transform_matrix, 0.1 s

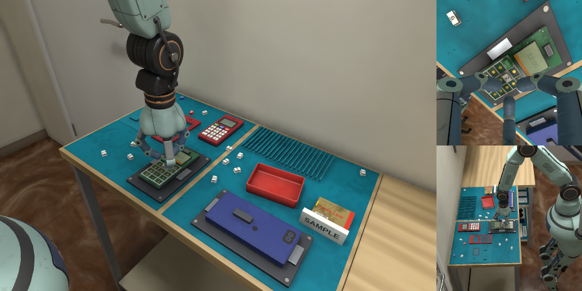R 372 -8 50, 1 0 -100, 42 -91 0, 24, tips 0 -20 133, 17 10 133, -17 10 133. Base. Camera 34 -376 471, 66 44 -61, 58 -81 4
matrix: 0.907 0.421 0.011 0.372 0.421 -0.907 0.003 -0.008 0.012 0.002 -1.000 0.050; gripper: 0.024; thumb: 0.000 -0.020 0.133; index: 0.017 0.010 0.133; middle: -0.017 0.010 0.133
base: 0.000 0.000 0.000

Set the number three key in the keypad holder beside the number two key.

matrix: 0.987 0.163 0.007 0.386 0.163 -0.987 0.007 -0.032 0.008 -0.006 -1.000 0.052; index: 0.018 0.009 0.133; middle: -0.018 0.010 0.133
